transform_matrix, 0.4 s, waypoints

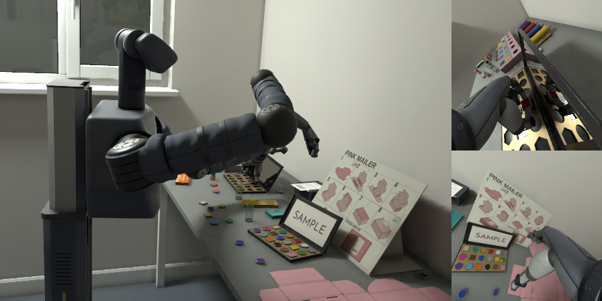R 508 36 318, 0 0 -100, 100 0 0, 96, tips 15 -12 123, 21 106 124, 4 106 125, -13 107 122, -28 104 102. L 530 671 17, 0 3 -100, 17 -98 -3, 10, tips 17 -28 107, 18 -63 108, 6 -43 70, -10 -41 62, -21 -40 56. Base. Camera 124 -1328 659, 13 96 -24, 99 -12 6
right matrix: 0.000 1.000 0.000 0.508 1.000 0.000 0.000 0.036 0.000 0.000 -1.000 0.318; gripper: 0.096; thumb: 0.015 -0.012 0.123; index: 0.021 0.106 0.124; middle: 0.004 0.106 0.125; ring: -0.013 0.107 0.122; little: -0.028 0.104 0.102
left matrix: 0.985 0.172 -0.005 0.530 0.172 -0.985 0.031 0.671 0.001 -0.031 -1.000 0.017; gripper: 0.010; thumb: 0.017 -0.028 0.107; index: 0.018 -0.063 0.108; middle: 0.006 -0.043 0.070; ring: -0.010 -0.041 0.062; little: -0.021 -0.040 0.056
base: 0.000 0.000 0.000

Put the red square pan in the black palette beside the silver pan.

right matrix: -0.001 1.000 0.000 0.508 1.000 0.001 0.000 0.036 0.000 0.000 -1.000 0.318
left matrix: 0.988 0.154 -0.004 0.530 0.154 -0.988 0.031 0.670 0.000 -0.031 -1.000 0.010; gripper: 0.008; thumb: 0.017 -0.029 0.105; index: 0.018 -0.061 0.107; little: -0.021 -0.040 0.057
